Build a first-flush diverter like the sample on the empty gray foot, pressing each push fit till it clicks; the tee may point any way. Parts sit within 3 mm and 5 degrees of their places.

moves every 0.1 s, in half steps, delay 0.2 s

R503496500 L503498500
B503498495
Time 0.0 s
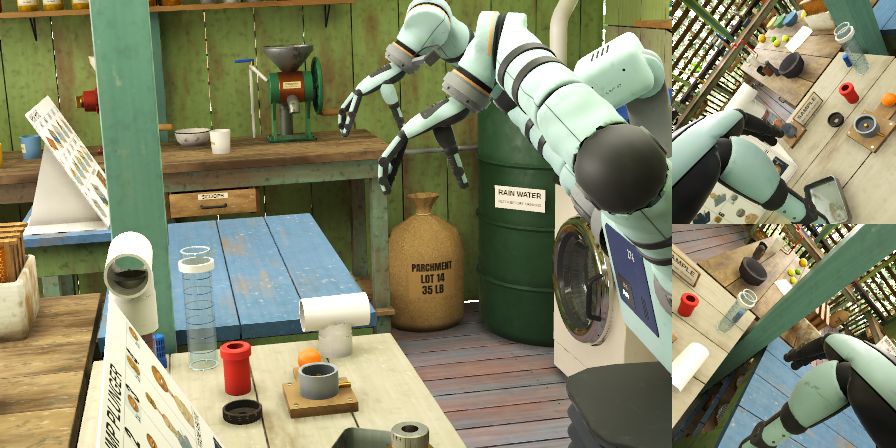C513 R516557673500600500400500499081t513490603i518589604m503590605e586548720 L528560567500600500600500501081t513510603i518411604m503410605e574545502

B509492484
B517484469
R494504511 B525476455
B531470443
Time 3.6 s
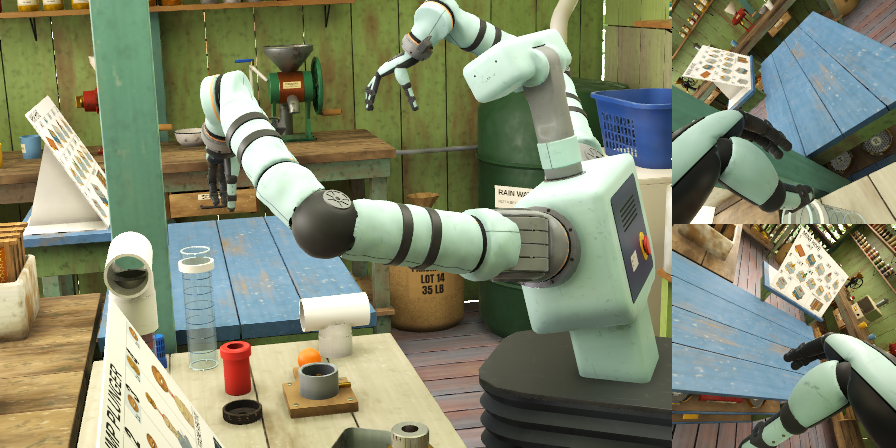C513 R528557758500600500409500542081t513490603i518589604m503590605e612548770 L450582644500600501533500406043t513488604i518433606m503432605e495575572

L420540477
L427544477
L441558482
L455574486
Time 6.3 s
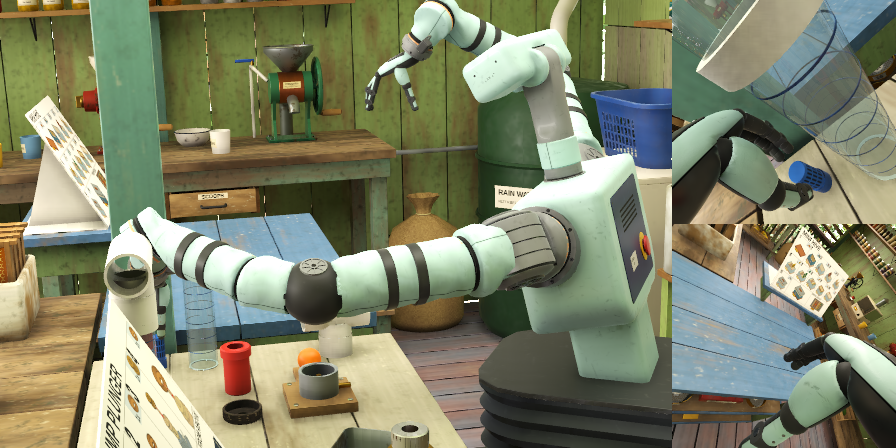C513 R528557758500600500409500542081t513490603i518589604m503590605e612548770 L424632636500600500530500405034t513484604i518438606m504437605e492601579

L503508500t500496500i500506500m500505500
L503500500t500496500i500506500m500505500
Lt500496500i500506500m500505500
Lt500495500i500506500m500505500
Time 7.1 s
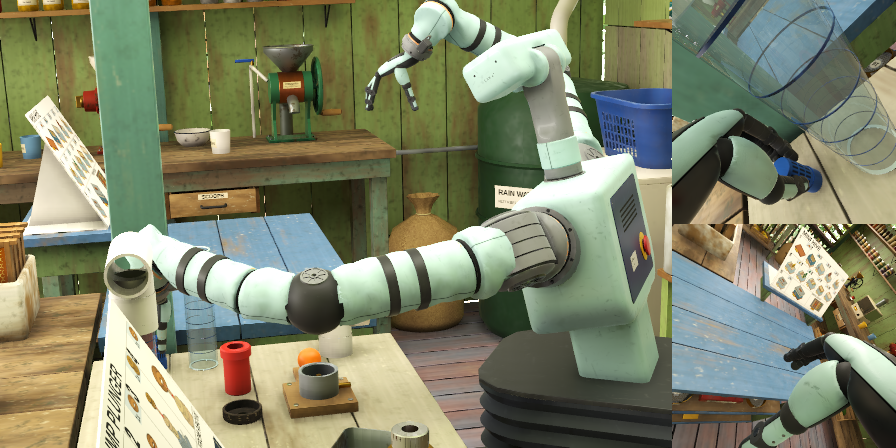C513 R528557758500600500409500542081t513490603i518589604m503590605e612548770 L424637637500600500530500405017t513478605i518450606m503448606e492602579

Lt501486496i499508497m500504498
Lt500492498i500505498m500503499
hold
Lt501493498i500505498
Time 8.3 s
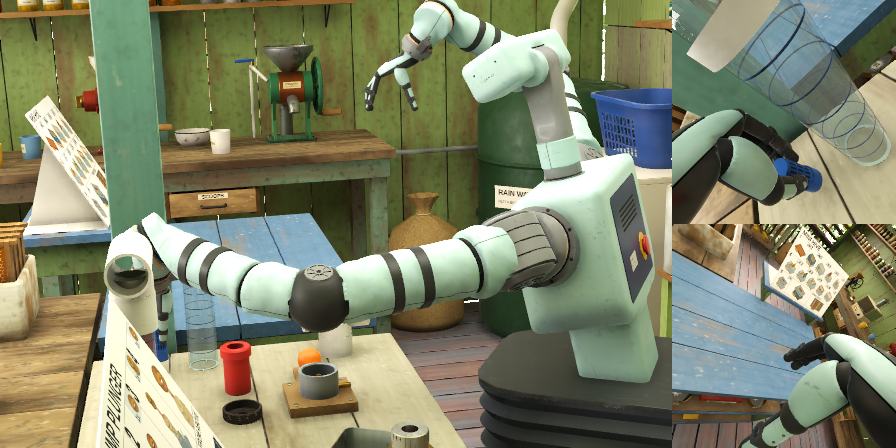C513 R528557758500600500409500542081t513490603i518589604m503590605e612548770 L427630628499600500534500406015t513476604i518451605m503447605e496598567

L540484402501484498500i499507498m500505498
L546482407501482498500t501489497
L558482414498484499500
L573480427498490499500
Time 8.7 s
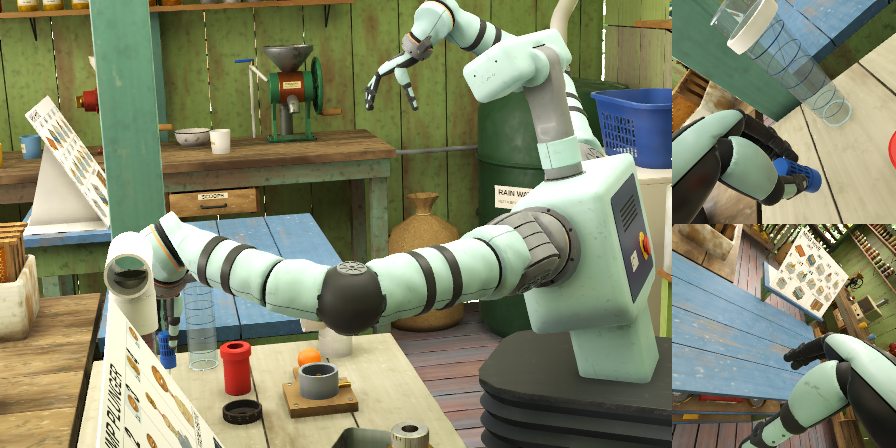C513 R528557758500600500409500541081t513490603i518589604m503590605e612548770 L436626605499600501548501412014t513476604i517451605m503447605e509590548

L588478444501494498500
L598480467501498498500
L604482486e583372510
L606482500500500497500e580416508
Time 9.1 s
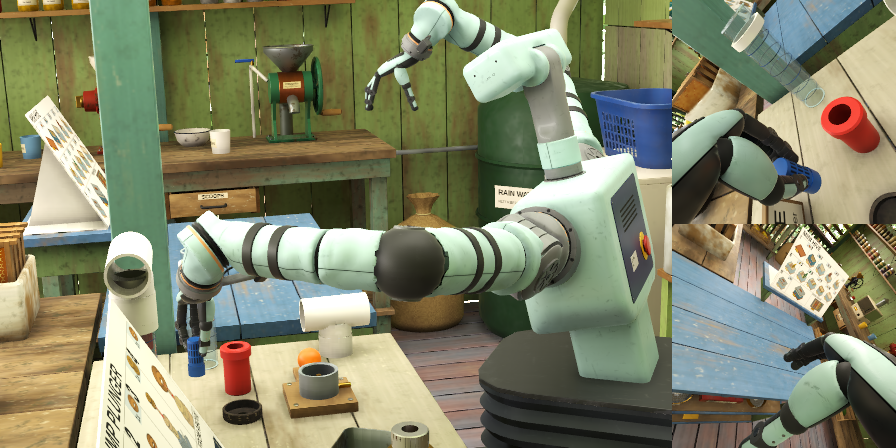C513 R528557757500600500409500541081t513490603i518589604m503590605e612548770 L451622593499600501553501415014t513476604i517451605m503448605e529565539

L605484507e580450498
L604488509e577472491
L601490509e575488487
L586500510e560500488
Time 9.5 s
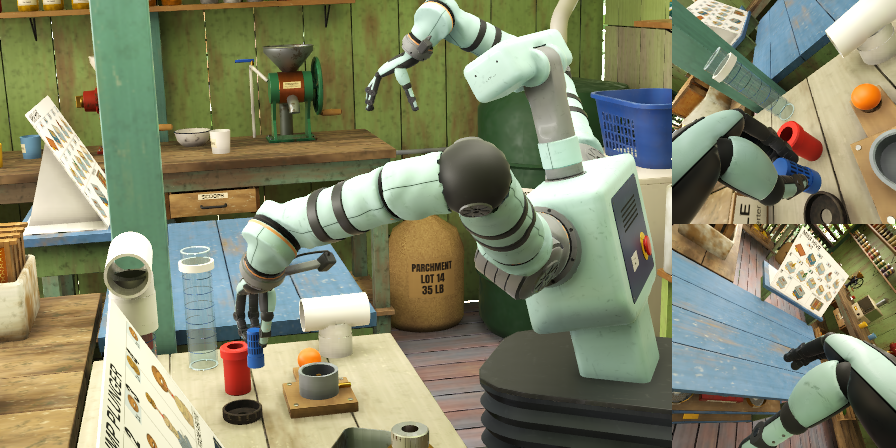C513 R528557758500600500409500542081t513490603i518589604m503590605e612548770 L477619594499600500553500415014t513476604i517451605m503448605e548551540

L564508509e540510488
L535516507e515516487
L513522503e494518488
L503514500t500491498i500505498m501504499e490512493
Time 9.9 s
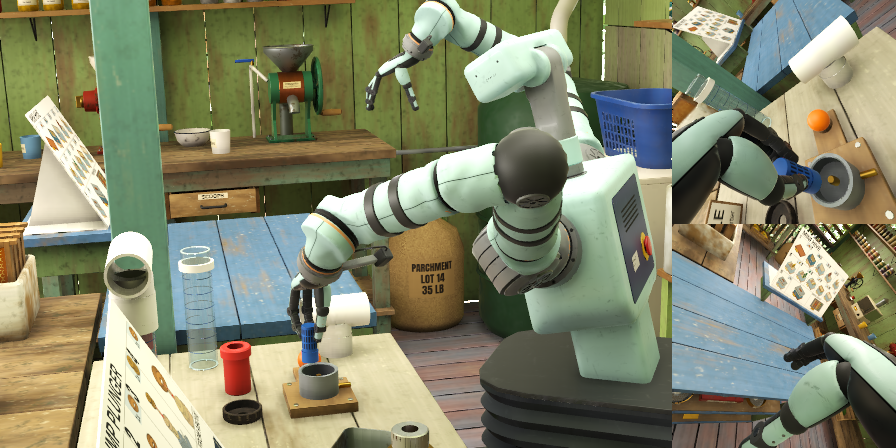C513 R528557758500600500409500542081t513490603i518589604m503590605e611548770 L490620595499600500553501415014t513476604i517451605m503448605e558552537

Lt499493498i500504498m501503499
hold
hold
L503498502t500492498i500504499
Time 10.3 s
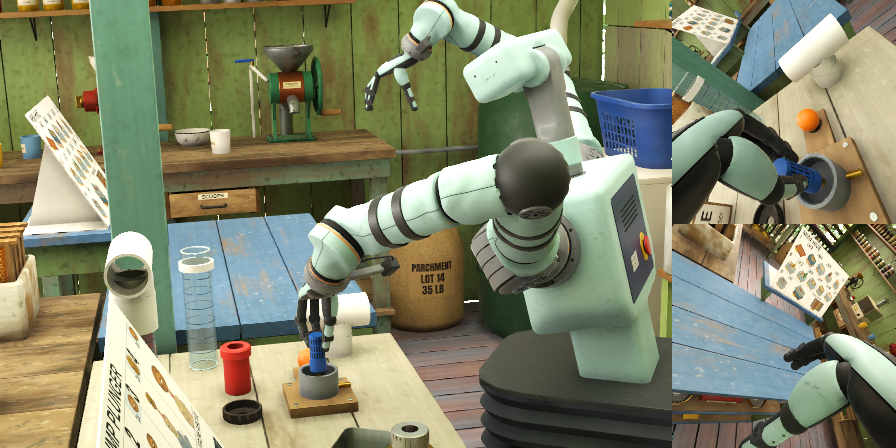C513 R528557758500600500409500542081t513490603i518589604m503590605e611548770 L491623596500600500553500415015t513476604i518451605m503447605e558554536

L501500506
L499504504
L502506501
L503510500
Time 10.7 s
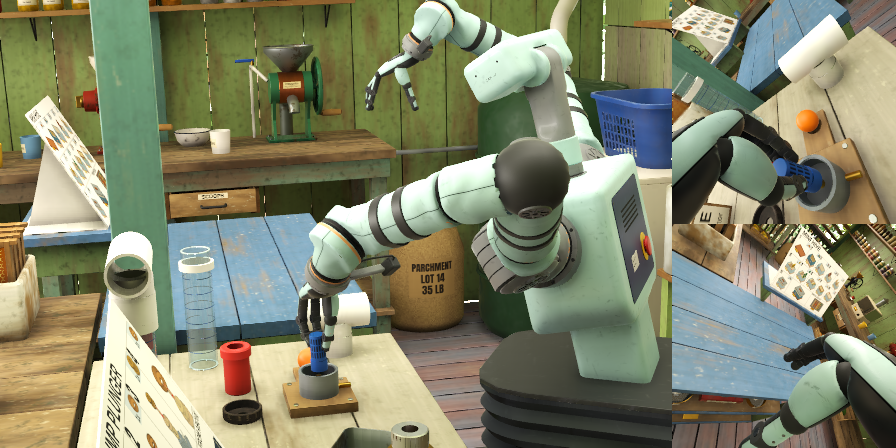C513 R528557758500600500409500542081t513490603i518589604m503590605e611548770 L491624596500600500553500415015t512476604i518451605m504447605e557554536

L503514500
L503514500
L503512500
Lt502492498
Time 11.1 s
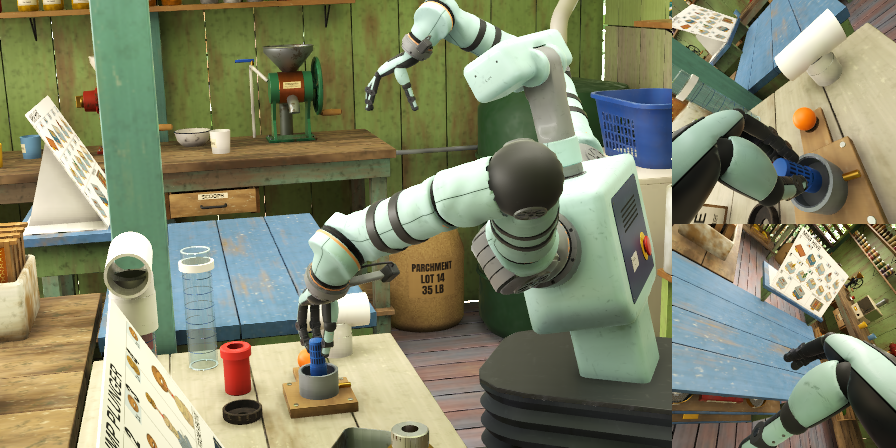C513 R528557758500600500409500542081t513490603i518589604m503590605e611548770 L491627597500600500552500415015t512476604i518451605m504447605e555554536

L503498500
hold
hold
L503500500t501490498i499505498m500504498
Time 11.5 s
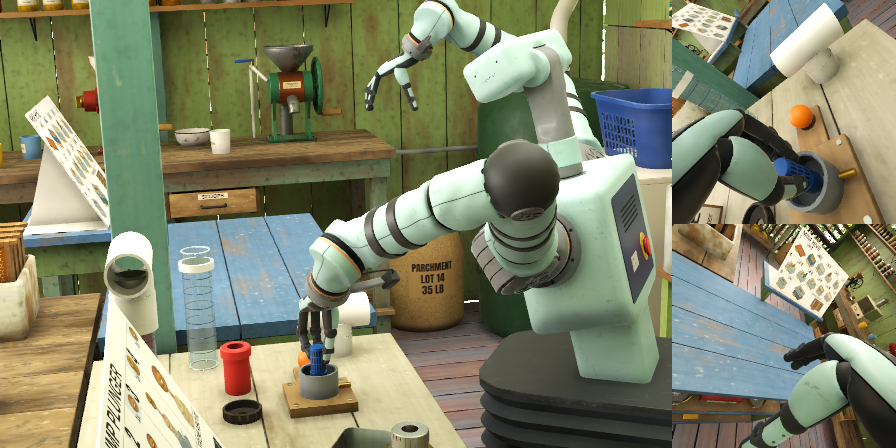C513 R528557758500600500409500542081t513490603i518589604m503590605e611548770 L491628597500600500552500415015t513476604i518451605m504447605e555554536

L503504500t501484495i499509496m500506497
L501504498t502481494i499511496m500507497
L501504498i499511496m500507497
L503508500t502479493i499512496m501508497
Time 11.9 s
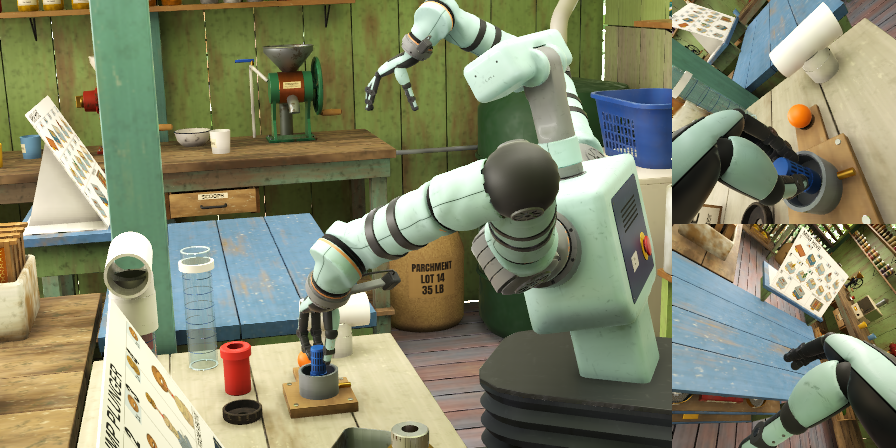C513 R528557758500600500409500542081t513490603i518589604m503590605e611548770 L491629597500600500552500415013t513476604i518452605m503448605e554554536

L503510500t502477491i499514494m501509496
L501512498t502474489i499515493m501510496
L500514497
L500514497
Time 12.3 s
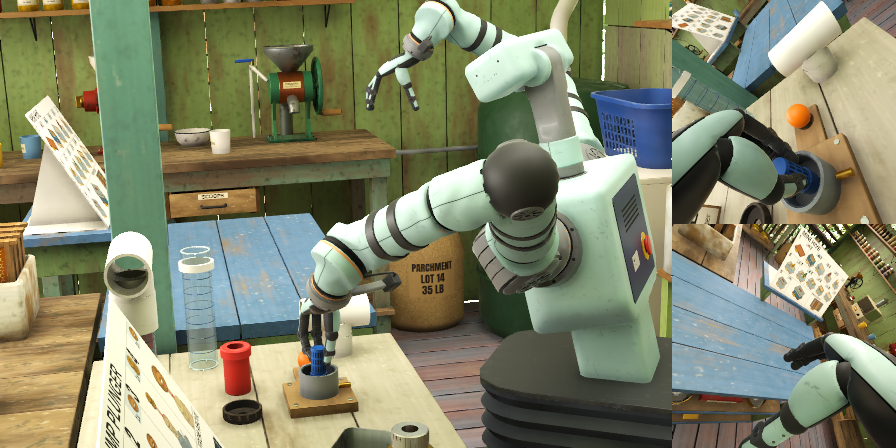C513 R528557758500600500409500542081t513490603i518589604m503590605e611548770 L491630597499600500553500415012t513475604i517453605m504448604e554554536

Li503516493m500508497
hold
Lt499484493m500508498
Lt498489496i502511496m500505499
